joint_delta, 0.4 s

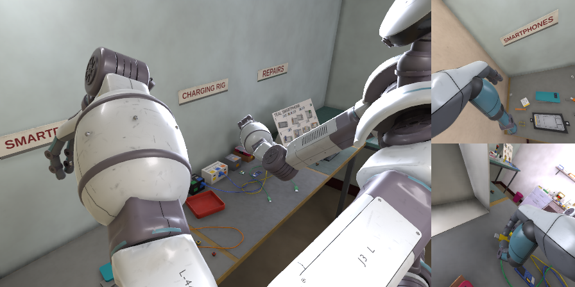R joints 54 -1 62 68 -76 -111 114, 509 -611 30, -7 -2 -100, -99 -8 7, 3, tips 24 41 133, 27 74 136, 9 56 79. L joints 68 70 -36 117 63 -91 45, 621 414 489, 0 0 -100, -99 -17 0, 119, tips 22 14 152, 30 -130 154, 6 -130 154. Torso joints 558. Base. Camera 137 771 825, 41 -80 -44, -89 -46 0

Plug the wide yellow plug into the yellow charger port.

R502499498505495495495497t500504499i501496498m500500500 L500500500500500501500500 B500500500
